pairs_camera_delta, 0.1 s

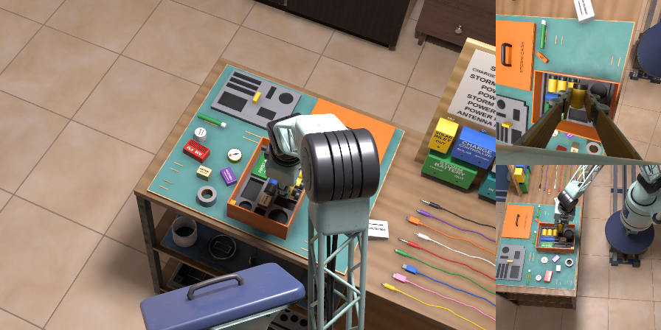R 112 58 1961, 5 39 92, -40 85 -34, 32. Base. Camera 2612, 4 -54 -84

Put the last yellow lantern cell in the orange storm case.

position x=+0 y=+4 z=+7 rotation rx=-0.2 ry=+0.4 rz=-0.3 grip=-8 | base forward=+0 left=+0 turn_left=+0.0
